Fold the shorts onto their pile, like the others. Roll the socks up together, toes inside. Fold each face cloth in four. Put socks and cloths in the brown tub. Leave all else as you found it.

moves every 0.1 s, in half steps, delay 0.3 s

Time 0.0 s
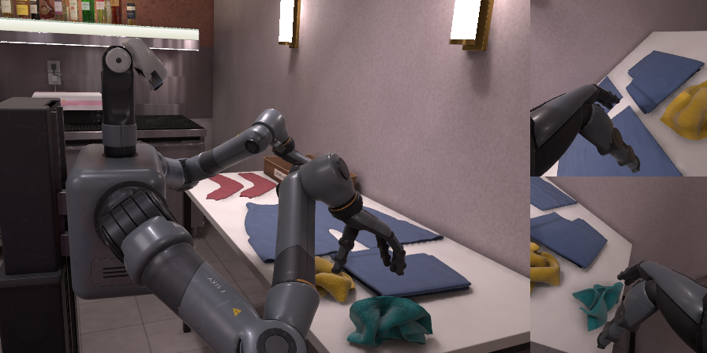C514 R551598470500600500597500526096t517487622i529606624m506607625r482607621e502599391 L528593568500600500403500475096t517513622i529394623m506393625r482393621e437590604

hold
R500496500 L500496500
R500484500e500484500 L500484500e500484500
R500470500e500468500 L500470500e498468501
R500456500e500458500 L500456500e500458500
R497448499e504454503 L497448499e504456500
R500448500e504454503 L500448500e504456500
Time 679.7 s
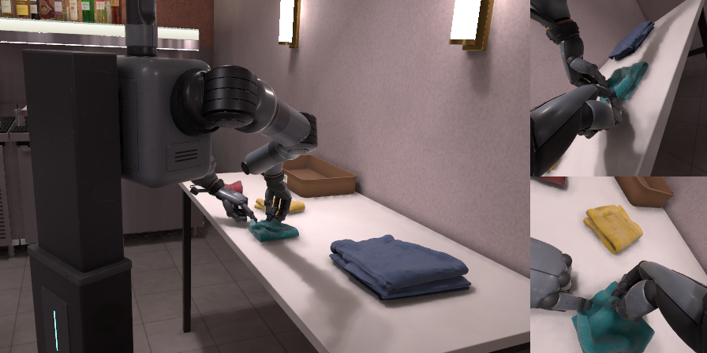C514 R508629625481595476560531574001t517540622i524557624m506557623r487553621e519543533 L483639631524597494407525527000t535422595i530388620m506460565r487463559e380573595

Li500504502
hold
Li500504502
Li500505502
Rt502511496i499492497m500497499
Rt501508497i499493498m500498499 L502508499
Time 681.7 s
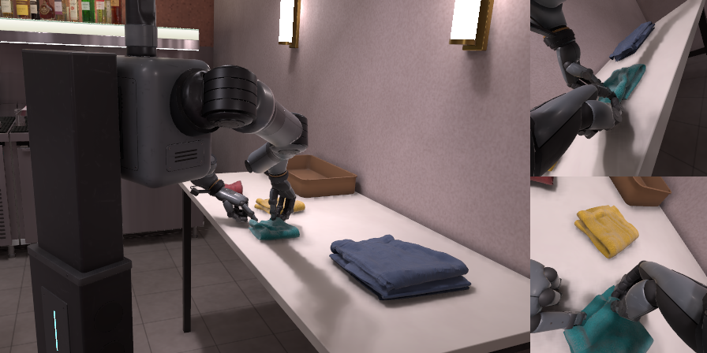C514 R512629628480595477562531572003t517538623i524556625m506557624r487551621e513544536 L483639631525597493407526527000t535422595i530389620m506460565r487463559e381573594

Li499507502
hold
R501502502
R502502504
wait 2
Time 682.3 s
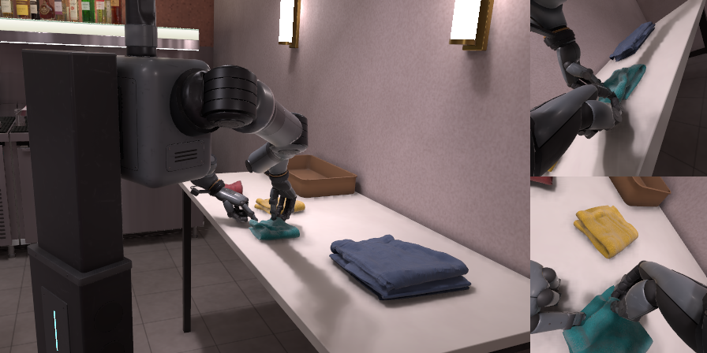C514 R512629628480595477562531572003t517538623i524556625m506557624r487551621e513544536 L483639631525597493407526527000t535422595i530390620m506460565r487463559e381573594

hold
R504502503500502500500t501506498i500496499m500498499
R507502505500504500500t501507498
R508502507
R506502508500504500500
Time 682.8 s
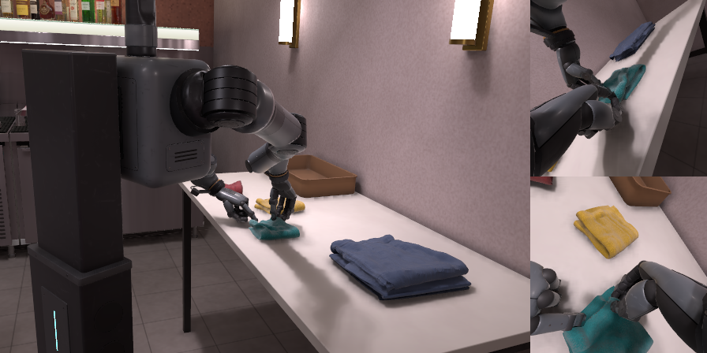C514 R513629629480595477562531572003t517538623i524556625m506557624r487551621e513544536 L483639631525597493407526527000t535422595i530390620m506460565r487463559e381573594

R504502509
R506502508498504501500i500496498
R506504508498504501500
R506504508500504500500e477496512
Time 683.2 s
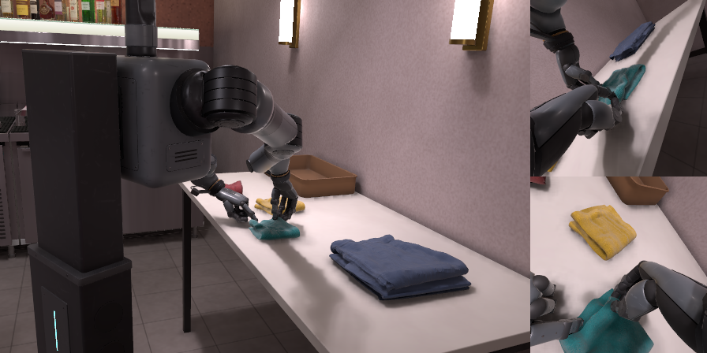C514 R514629630479595477564531570002t517538623i524556625m506556624r487551621e510545537 L484639631525597493407526527000t535422595i530390620m506460565r487463559e381573594

Re487494509
Li499507503
R501502502
hold
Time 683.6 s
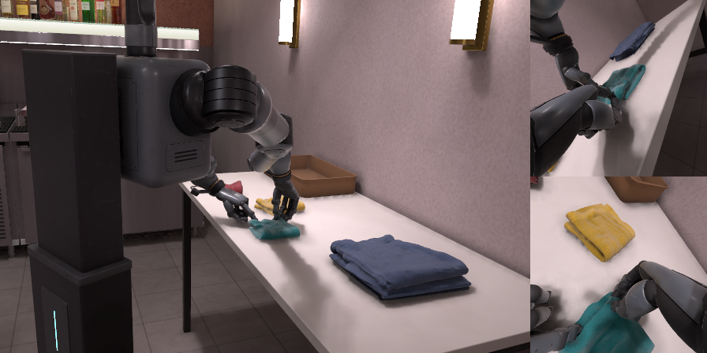C514 R515630631478595478566531568002t517539623i524556624m506556624r487551621e505545539 L483639631525597493407526527000t535422595i530390620m506460565r487463559e381573594

hold
hold
Li499507502
L500500500501500502500
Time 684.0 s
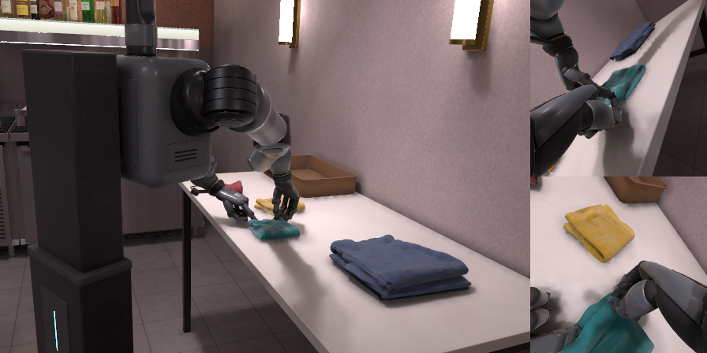C514 R515630632478595478566531568002t517539623i524556624m506556624r487551621e503545540 L483639631525597493407526527000t535422595i530390621m506460565r487463559e381573594

L497498499502500504500
L496500500
L496496500502500504500i500502500
L494494496i500501500
L491496496i500499499
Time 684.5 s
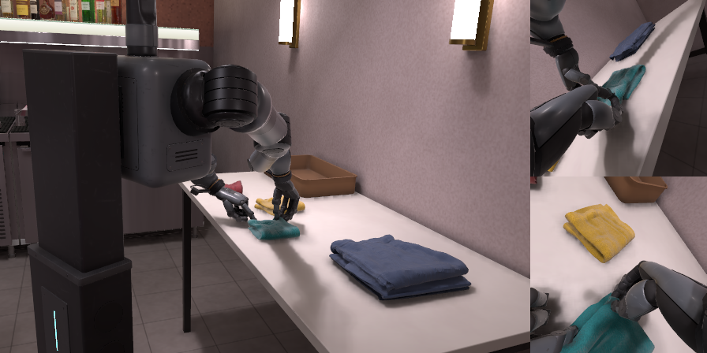C514 R515630632478595477566531568002t517539623i524556624m506556624r487551621e503545540 L483639631525597493407526527000t535422595i529394622m506460565r487463559e380573594

L489498496i500497499
L487500496i500497499
L484500495i500497499
L483498493i500497499
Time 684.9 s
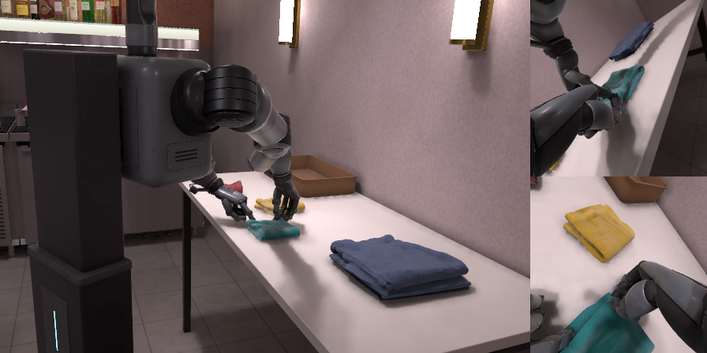C514 R515630632478595477566531568002t517539623i524556624m506556624r487551621e503545540 L482638630524597494407524527000t535422595i529395622m506460565r487463559e379573594

L484498495
L484498499
L486494503
L482492505
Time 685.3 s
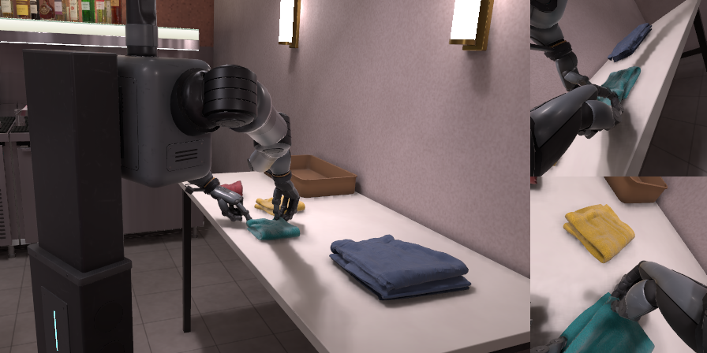C514 R515630632478595477566531568002t517539623i524556624m506556624r487551621e503545540 L478638629524597494407524527000t535422595i529391621m506460565r487463559e375572593

L481490507
L479488508
L477480512
L474474515
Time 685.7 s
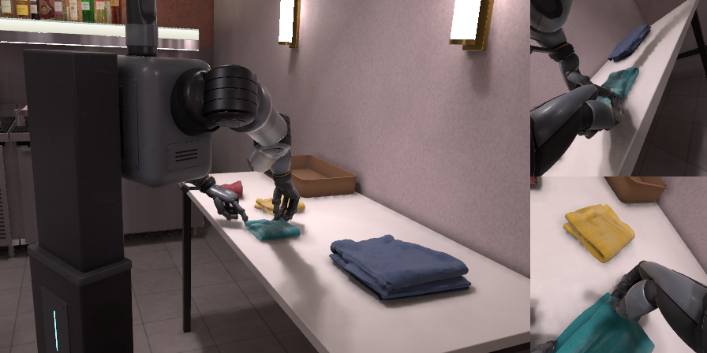C514 R515630632478595477566531568002t517539623i524556624m506556624r487551621e503545540 L474637630524597494407524527000t535422595i530390620m506460565r487463559e372571593

L471466517
L468458521
L473464518
L487482506
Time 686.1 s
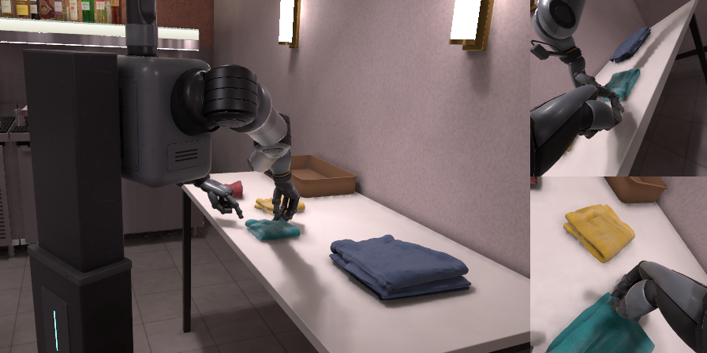C514 R515630632478595477566531568002t517539623i524556624m506556624r487551621e503545540 L469632633524597494407524527000t535422595i530390620m506460565r487463559e368569593

L498496501
R502500499
hold
hold
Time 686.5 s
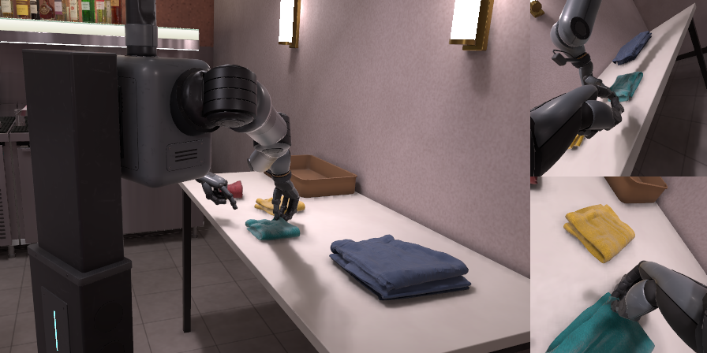C514 R515630632478595477566531568002t517539623i524556624m506556624r487551621e503545540 L465626635524597494407524527000t535422595i530390620m506460565r487463559e364566594

R501500502502502499500t501505499i500496499
R504500504504502496500t501501500i500499500m500501500r500504500
R504500504506502495500t500496500i500503500m500503500r499508500
R505500502506502495500t500495500
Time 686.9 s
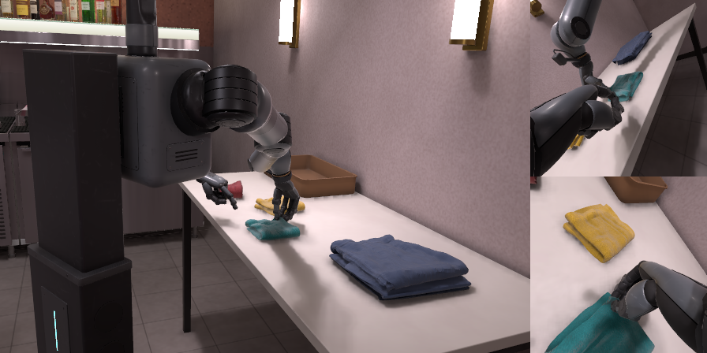C514 R515630632478595478566531568002t517539623i524556624m506556624r487551621e504545540 L465626635524597494407524527000t535422595i530390620m506460565r487463559e364566594

R503498501506502495500t500491501i501507500m500506501r499508500
R503498501506502495500t500496500i500504500m500503500r500504500
R500500500504502496500t500493500i501507500m500506500r499507500
R500500500504502494500t500498500i500502500m500502500r500503500
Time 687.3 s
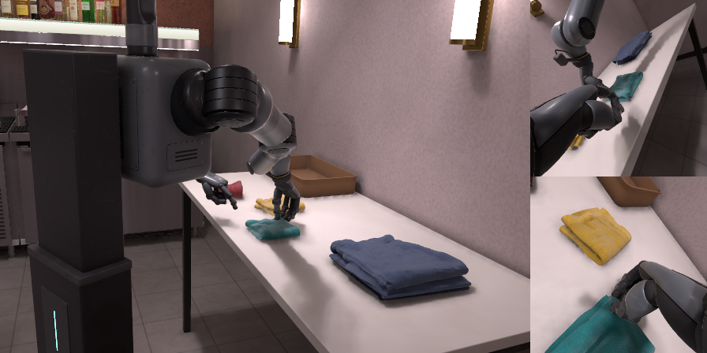C514 R516630633482597482568525568008t517535623i525559624m506559624r486558621e506545539 L465626635524597494407524527000t535422595i530390620m506460565r487463559e364566594

R499496498505502493500t500495500i500505500m500505500r499506500
R498490496507500492500i500502500r500503500
R497480495510500493500t500496500i500504500m500504500r500504500
R495470494510500493500i500502500
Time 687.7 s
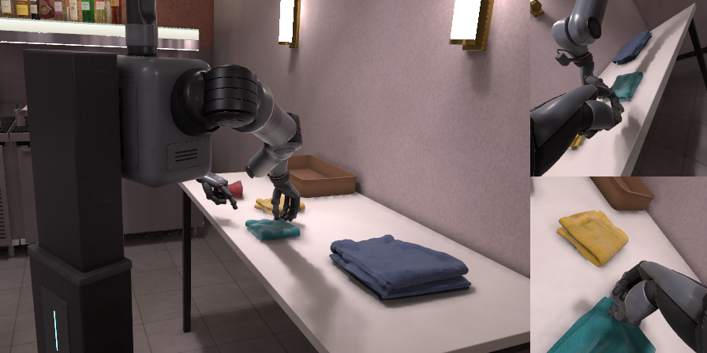C514 R516630633486598486570520568020t517529623i525565624m506564624r486564621e509544538 L465626635524597494407524527000t535422595i530390620m506460565r487463559e364566594

R495464494509500491500t500497500i500503500m500503500r500504500
R494464492507498492500
R493464486506496495500t500495500i500505500m500505500r500505500e536468486
R493462481504494496500t500497500i500503500m500503500r500502500
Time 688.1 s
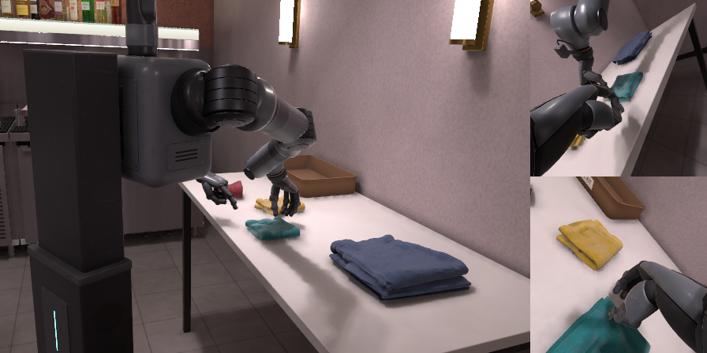C514 R516625632492599493571511569027t517525623i525568624m506568624r485569621e517541535 L465626635524597494407524527000t535422595i530390620m506460565r487463559e364566594

R492460475503494496500t500493500i501506500m500506500r499506500
R490458471503492496500t500497500i500502500m500502500r500502500
R488456468503492496500t500493500i501507500m500507500r499507500
R487458466503494496500
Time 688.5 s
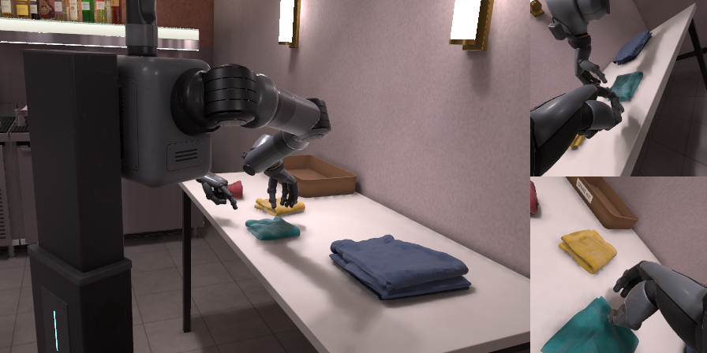C514 R514617629497600497570504572035t516521623i526573624m506573624r485573621e525535532 L465626635524597494407524527000t535422595i530390620m506460565r487463559e364566594

R493472477502496499500
hold
hold
hold
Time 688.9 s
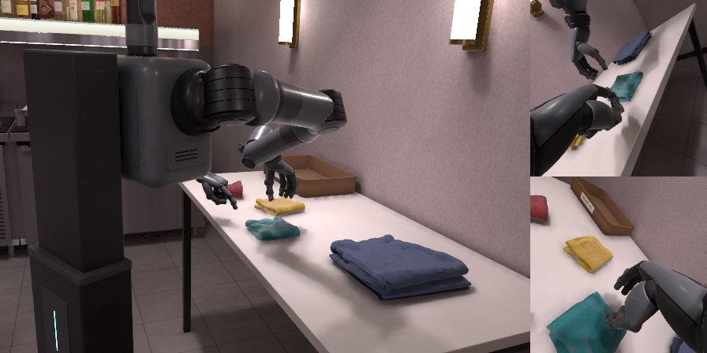C514 R512607622500600500566500575048t516515623i526579624m506579624r485580621e533529526 L465626635524597494407524527000t535422595i530390620m506460565r487463559e364566594

hold
R501500497 B500500501
R503500496 L497500499 B500500503
R505500497 L494500501 B500500505
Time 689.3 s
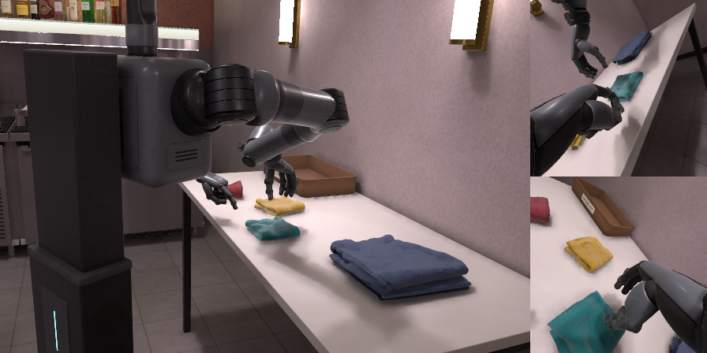C514 R512607622500600500566500575050t516514623i527580624m506580624r484580621e534528525 L465626635524597494407524527000t535422595i530390620m506460565r487463559e364566594

R504500498500502500500 L492500502500498500500 B500500506
R504500496 L492500502 B500500508
R508500494500502500500 L494498501500498500500 B500500509
R512498492 L494498501 B500500510
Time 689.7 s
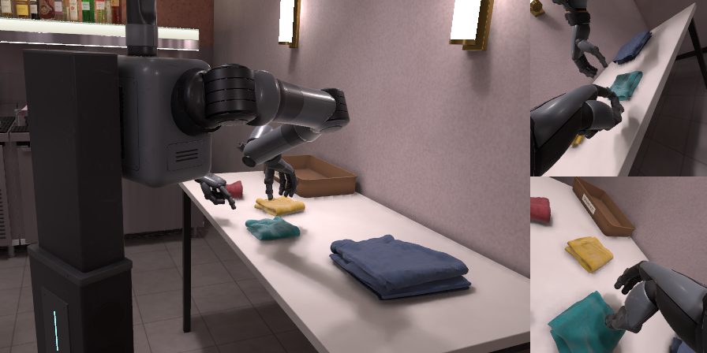C514 R512607622499600500565500576050t516514623i527580624m506580624r484580621e534528525 L463626636524597494407524526000t535422595i530390620m506460565r487463559e363566593

R513498491500504500500 L495500503 B500500511
R517500489e508492494 L496500502 B500500512
R519500488500504500500 L496500500500498500500 B500500513
R521500485500504500500 L494500501 B500500514
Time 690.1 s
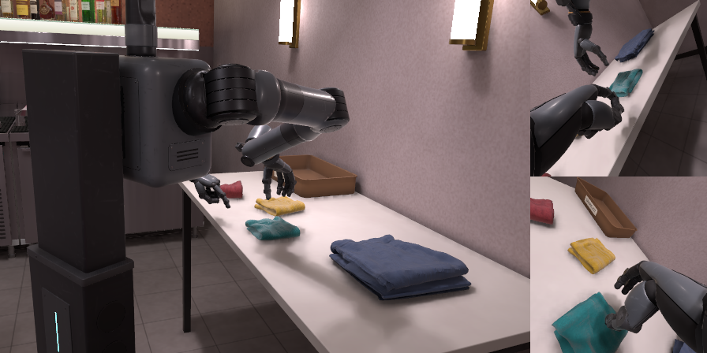C514 R510607623499600500564500577050t516514623i527580624m506580624r484580621e534528527 L458626637524597495406524522000t535422595i530390620m506460565r487463559e360565591

R522500482500506500500 L494500501 B500500516
R525500483500506500500 L496498500 B500500517
R525500483500506500500 L496500500 B500500518
R529500481499506498500 L496500500500498500500 B500500518
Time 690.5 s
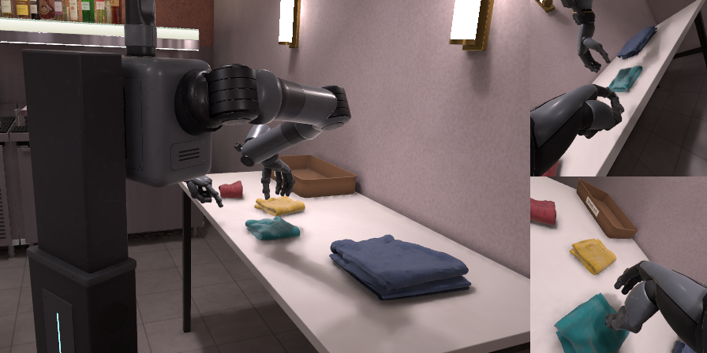C514 R509607624499600500564500577050t516514623i527580624m506580624r484580621e535527529 L452626638524597496405524518000t535422595i530390620m506460565r487463559e355565588

R529500478500506500500 L496500500 B500500519
R533500477500508500500e519490479 L496500500 B500500520
R536500478500508500500 L495500498 B500500521
R533500477500508500500 B500500522
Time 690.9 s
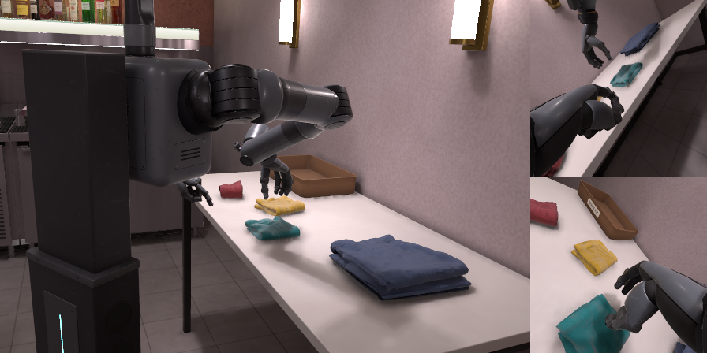C514 R508607625500600500563500577050t516514623i527580624m506580624r484580621e537527531 L443626640524597497404524513000t535422595i530390620m506460565r487463559e350565584

R535500476500508500500 L496500500 B500500523
R537500475500508500500 L496500500500498500500 B500500523
R539500476500508500500 B500500523
R540500473498510501500e520488477 B500500524
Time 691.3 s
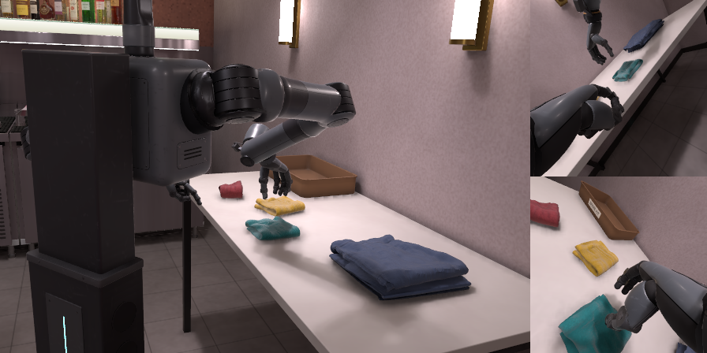C514 R507607625500600500563500578050t516514623i527580624m506580624r484580621e539526534 L433626640524597499403524506000t535422595i530390620m506460565r487463559e344565579

R542500472498510501500 L498498501 B500500525
R540498473500510500500 B500500525
R542500472499510498500 B500500524
R544500471499510498500 B500500525
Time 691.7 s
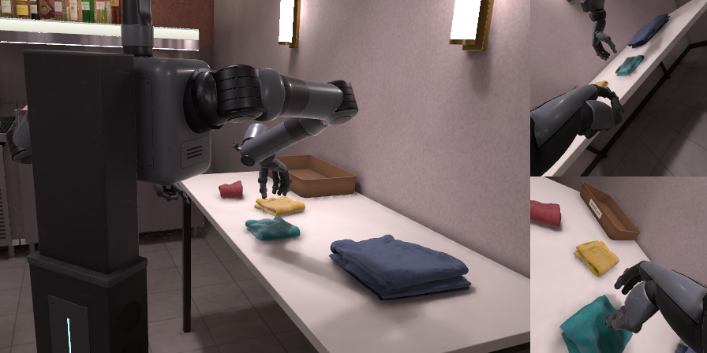C514 R507607626499600500563500578050t516514623i527580624m506580624r484580621e540525536 L422626640524597501403524498000t535422595i530390620m506460565r487463559e337565572

R546500470500508500500 L499500498 B500500525
R544500471500508500500e521488471 B500500525
R543500469500510500500 B500500524
R544500471500510500500 B500500525
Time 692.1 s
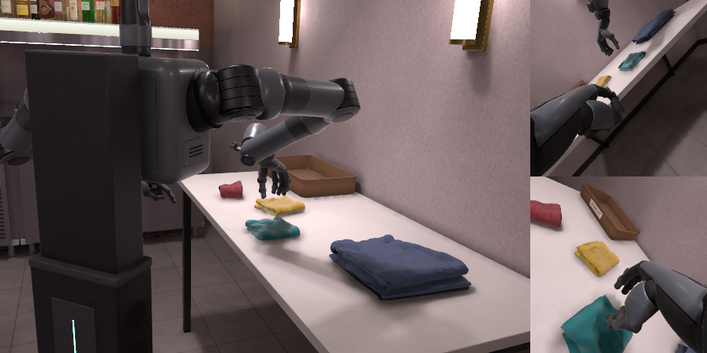C514 R506607626500600500562500578050t516514623i527580624m506580624r484580621e542523539 L411626640524597503403524491000t535422595i530390620m506460565r487463559e332565565

R544500471500510500500 B500500524
R542500472500510500500 B500500524
R542500472500510500500 L503500501 B500500523
R542500472498510501500e517486476 B500500523
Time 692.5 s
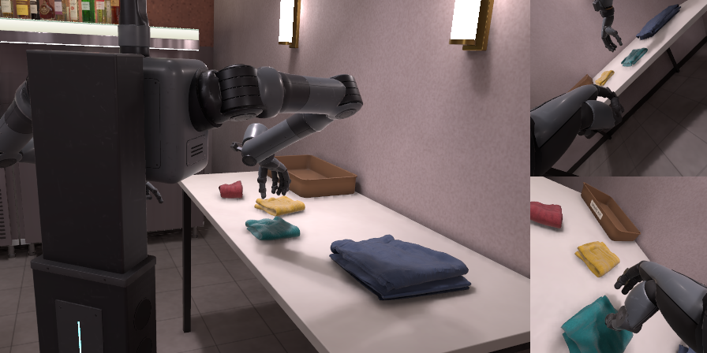C514 R506607626500600500562500579050t516514623i527580624m506580624r484580621e544522541 L398626638524597505405524483000t535422595i530390620m506460565r487463559e327565558

R542500472497510499500 B500500522
R541498475499508498500 L503500501 B500500522
R538500474500508500500 B500500521
R538500474500508500500 L503498501 B500500520
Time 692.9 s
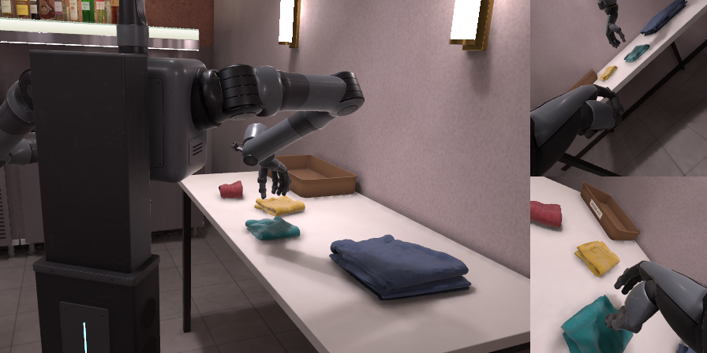C514 R506607626499600500562500578050t516514623i527580624m506580624r484580621e545520543 L389626636523597506406524476000t535422595i530390620m506460565r487463559e323565551

R538500477500508500500 L504498500500502500500 B500500519
R536500478500508500500 L504500500 B500500519
R533500477500508500500 L503502501 B500500518
R532500479500508500500 L503500501 B500500517
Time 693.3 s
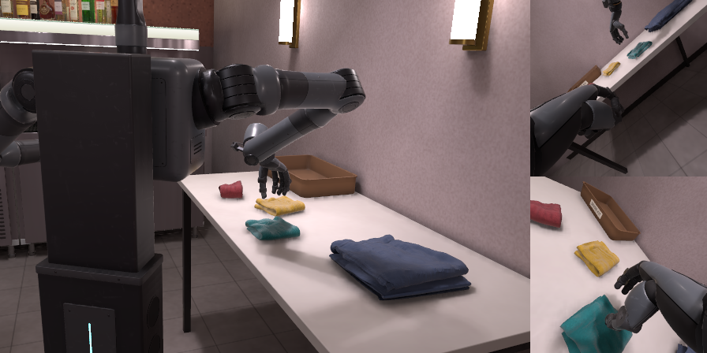C514 R507607626500600500562500578050t516514623i527580624m506580624r484580621e546518545 L380626634523597508408524471000t535422595i530390620m506460565r487463559e319565544

R532500479500508500500 L505500502 B500500515
R530500480500506500500 L507500501500502500500 B500500514
R529500481500506500500e507488483 L507500501 B500500513
R527500482500506500500 L505498502 B500500512
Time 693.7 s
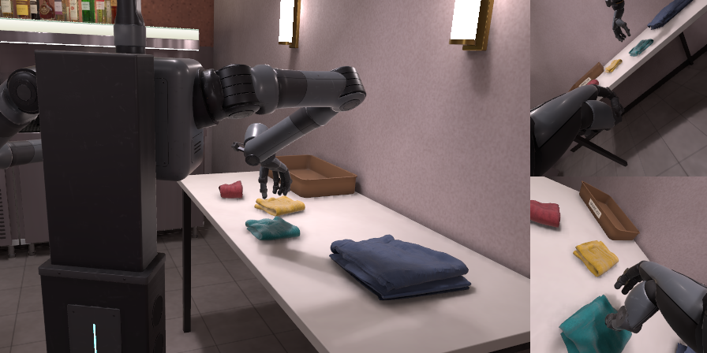C514 R507607625500600500563500578050t516514623i527580624m506580624r484580621e546517545 L374626631523597509409524467000t535422595i530390620m506460565r487463559e317565539

R521500485500506500500 L504500503 B500500510
R520500486 L504500503500502500500 B500500509
R519500488500504500500 L506500504 B500500508
R517500489 L505500502 B500500507
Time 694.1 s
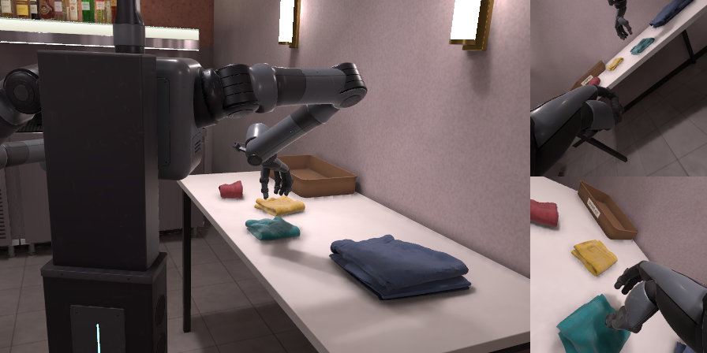C514 R508607625500600500563500577050t516514623i527580624m506580624r484580621e546515546 L370626630522597510410524464000t535422595i530390620m506460565r487463559e316565535

R515500490498504501500 L505500502 B500500505
R512500492 L505498502 B500500504
R510500493500502500500 L505498502500502500500
R508500494 L505500502 B500500501
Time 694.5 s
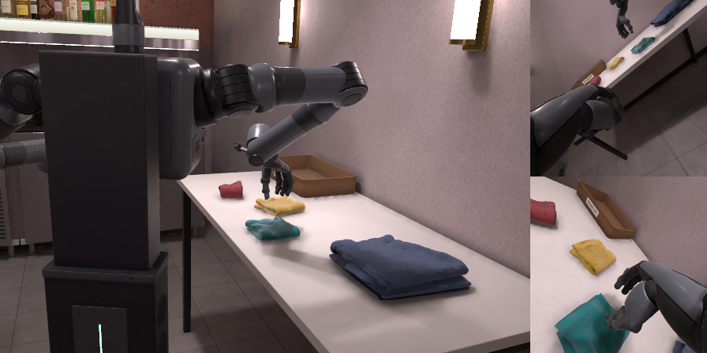C514 R509607624500600500564500577050t516514623i527580624m506580624r484580621e547514546 L368626629522597510411524462000t535422595i530390620m506460565r487463559e316565534

R507500496 L506500504
R505500497499502498500
L504500503500502500500
hold
